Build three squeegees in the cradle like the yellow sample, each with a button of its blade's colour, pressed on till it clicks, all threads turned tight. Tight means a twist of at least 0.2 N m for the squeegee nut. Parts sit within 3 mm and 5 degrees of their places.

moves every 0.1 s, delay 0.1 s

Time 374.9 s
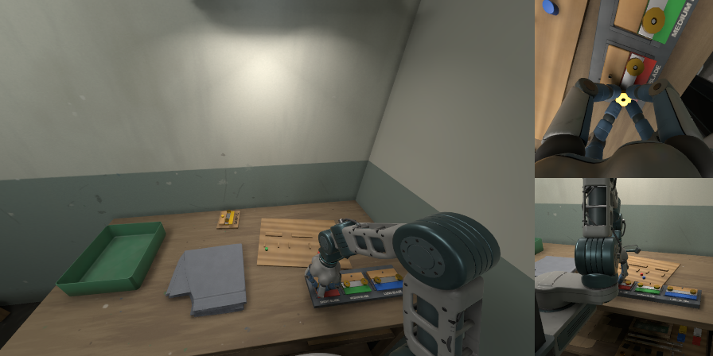C532 R551677342500600500460500408017t500481656i518500656m500517656r482500656e568560295

R500500500500531500500i472499483r528499483
R500500500500543500500t500517491i473499483m500473483r528499483
R500500500500552500500i473499483r528499483
R500500500500556500500
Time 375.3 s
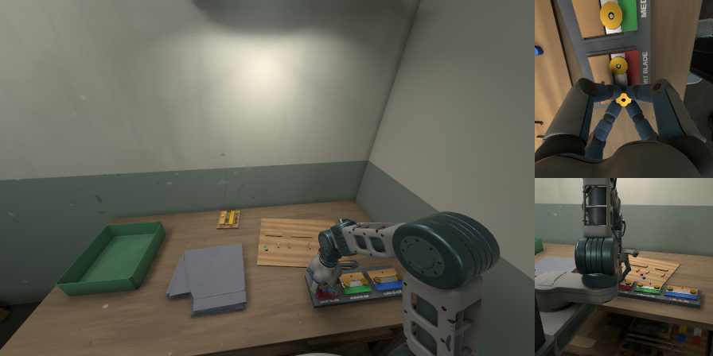C532 R551677342500600500415500447017t500481656i518500656m500517656r482500656e568560295

R500499500500558500500e500504497
R500499500500558500500
R500500500500557500500
R500500501500557500500
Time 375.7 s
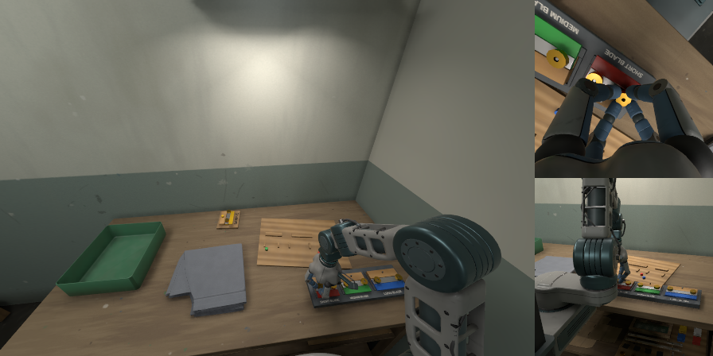C532 R551677342500600500404500528017t500481656i518500656m500517656r482500656e568560295

R500500501500558500500
R501500500500558500500
R500500500500557500500
R500500500500557500500e500503497
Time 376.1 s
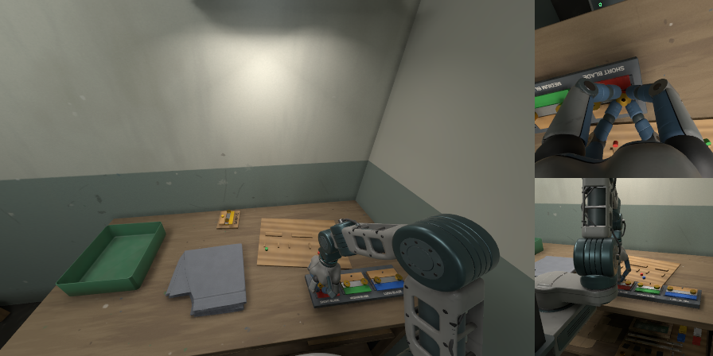C532 R551677342500600500457500590017t500481656i518500656m500517656r482500656e568560295

R500500500500558500500
R501499500500558500500
R500500501500557500500
R500500500501557500500
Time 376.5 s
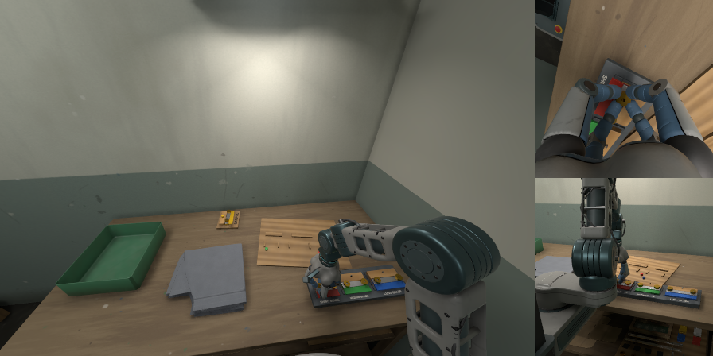C532 R551677342500600500539500592017t500481656i518500656m500517656r482500656e568561294

R500500500501558500500
R500500500500558501500e501503495
R500500500500557501500
R500500500500557500500
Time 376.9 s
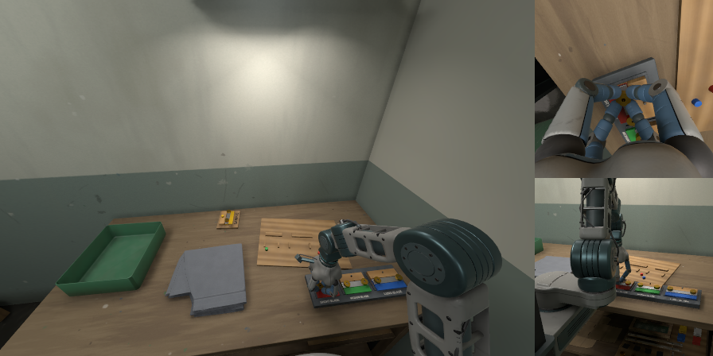C532 R551677342500600500591500541017t500481656i518500656m500517656r482500656e568561294

R500500500500557500500i472499483r528499483
R500500500500558500500
R500500500500558500500i472499483r528499482
R500500500500557500500e499503496
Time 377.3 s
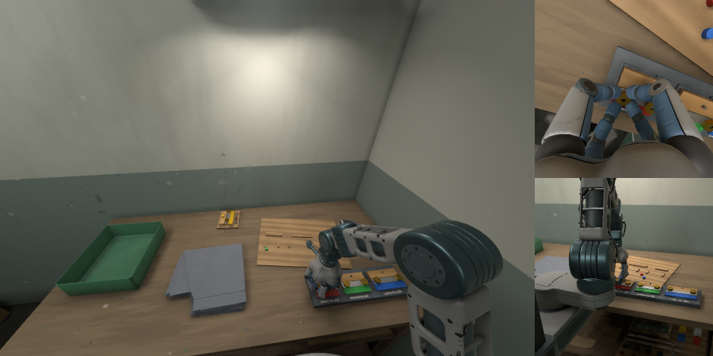C532 R551677342500600500591500459017t500481656i518500656m500517656r482500656e568562293

R500500500500553500500
R500500500500534500500i473499483r528499482
R500500501500513500500i472499483r528499483
Ri472499482r528499482
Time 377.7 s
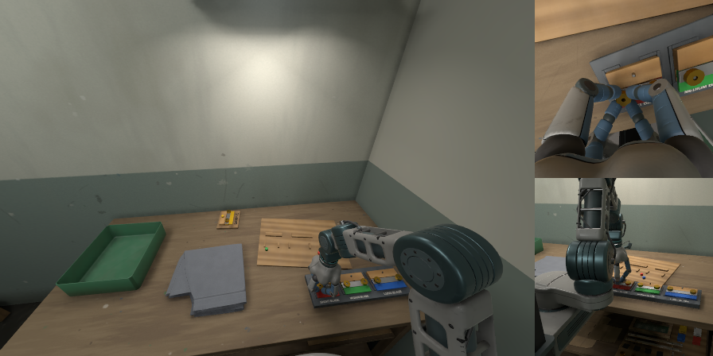C532 R551678342500600500551500414017t500481656i518500656m500517656r482500656e568563292

Ri472499482r528499482
Ri472499482r528499482
Rt500509496i485499492m500485492r515499492
R500499500500498500500t500499500i500500501m500499500r501500500
R500499500500492500500t500498500i502500500m500502500r498500500
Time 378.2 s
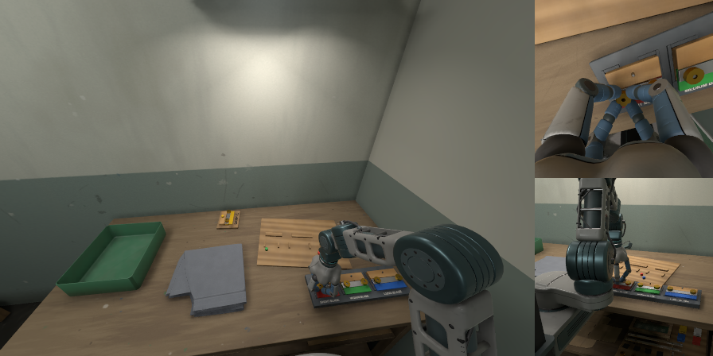C532 R551678342500600500551500414017t500481656i518500656m500518656r482500656e568563292

R500499500500484500500t500496500i504500500m500504500r496500500
R500499501500471500500
R500499500500456500500
R500500500500445500500
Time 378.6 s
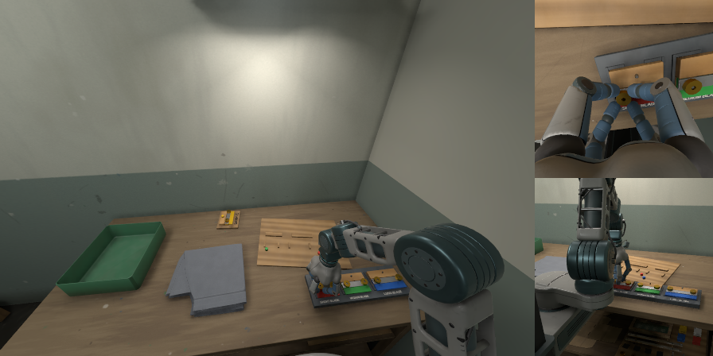C532 R551677342500600500576500435025t500477656i522500657m500522657r478500657e568562293

R500500500500441500500i502500500m500503500r498500500
R500500500500441500500t500498500i503500500r497500500e500500500
R500500500500441500500t500498501m500504501r497500501
R500500500500441500500t500498501i503500501
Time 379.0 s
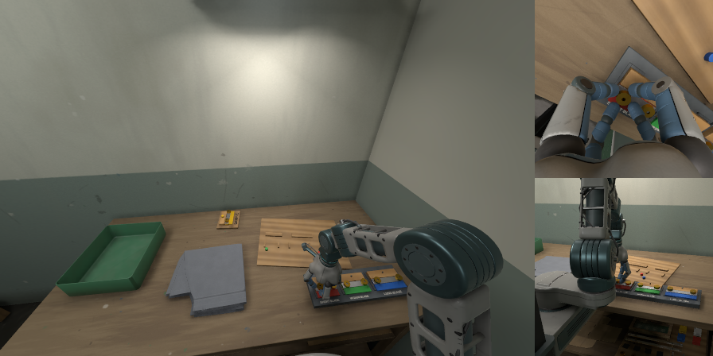C532 R551677342500600500600500504028t500476656i524500657m500524657r476500657e568562293

R499500500500441500500
R500500500500441500500r499500500
R500500499500441500500t500499500e500500500
R500500500500441500500
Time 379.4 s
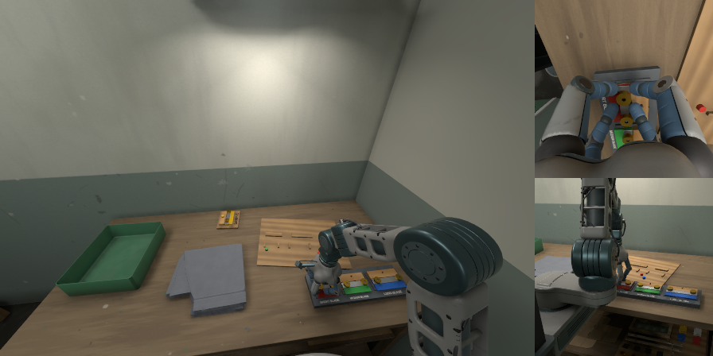C532 R551677342500600500561500579032t500474657i526500657m500526658r474500657e568561294

R500500500500441500500
R500500501500441500500
R500500500500441500500
R500499500500441500500e500501499
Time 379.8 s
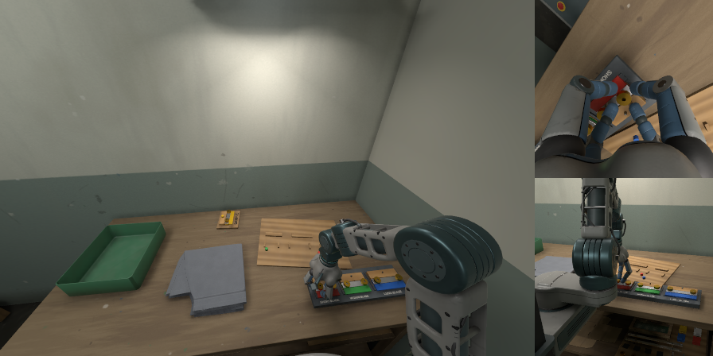C532 R551677342499600500469500595033t500473657i526500658m500526658r474500657e568560294

R500500500500441499500
R500500499500441499500
R500500500500441500500
R500500500500441500500
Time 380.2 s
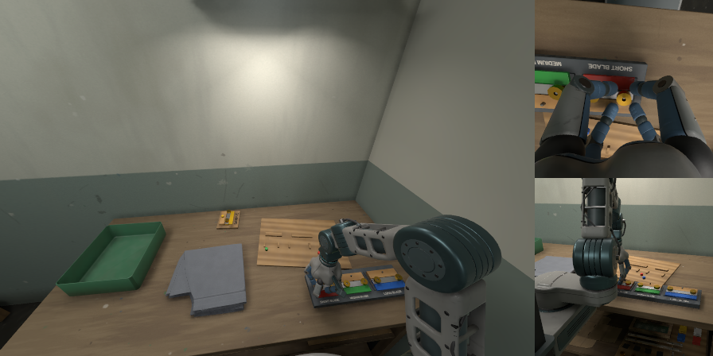C532 R551677342500600500412500547033t500473657i526500658m500526658r474500657e568560295

R500500500500441500500
R500500501500441500500
R500500500500441500500e500501499
R500500500500441500500
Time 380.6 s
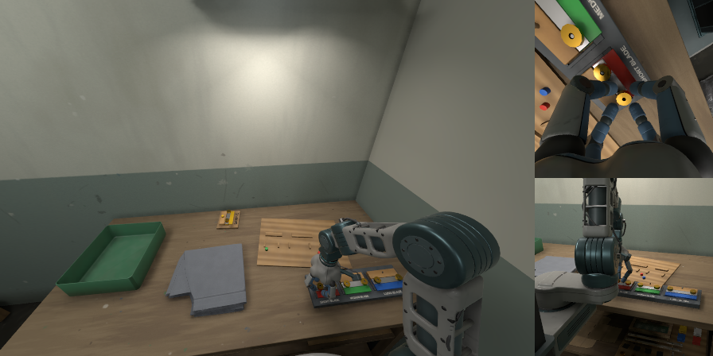C532 R551677342500600500407500463033t500473657i526500658m500526658r474500657e568560296

R500500499501441500500
R499500500501441500500
R500500500500442500500
R500499500500454500500
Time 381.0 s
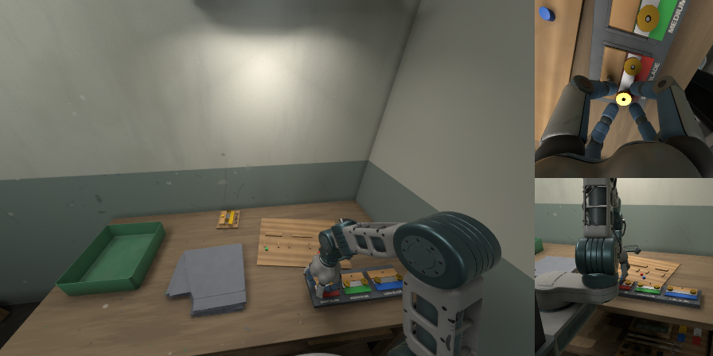C532 R551677342500600500479500402033t500473657i526500658m500526658r474500657e568559296

R500500500500477500500
hold
hold
hold
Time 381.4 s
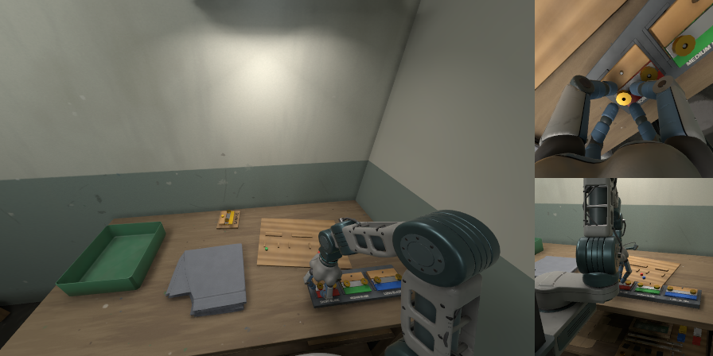C532 R551677342500600500509500400033t500473657i526500658m500526658r474500657e568559296

R500500500500501500500t500504500i495500500m500495500r504500500
R501500501500503500500
R501500501500506500500t500504500i495500500m500495500r504500500
R500500500500510500500t500504500i495500500m500495500r504500500
R500500500500517500500t500504500i495500500m500499500r504500500
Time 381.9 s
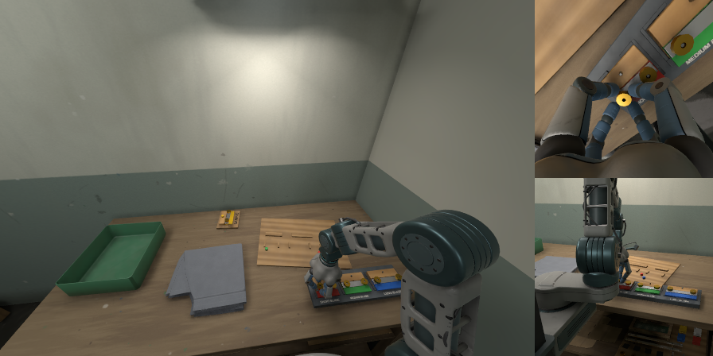C532 R551677342500600500503500400025t500478657i521500658m500522658r477500657e568559296

R500500500500526500500t500504500i495500499r504500500
R500500500500539500500t500504500i499500499r499500500e500503498
R499500500500551500500t500501500i497500499m500497499r502500499
R500500499500557500500t500507496i486500493m500484492r514500493
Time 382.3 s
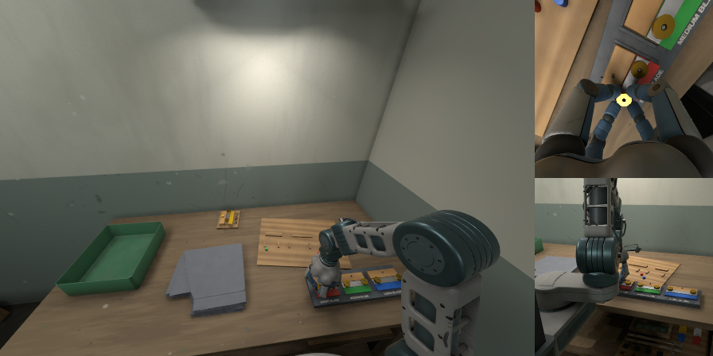C532 R551677342500600500458500409021t500482658i519500658m500522658r478500658e568560295

R500500500500558500500t500514491i475500486m500473485r525500486
R500500500500558500500t500519489i469500480m500468480r531500481
R500499501500558500500e500503498
R500499501500558500500t500517490
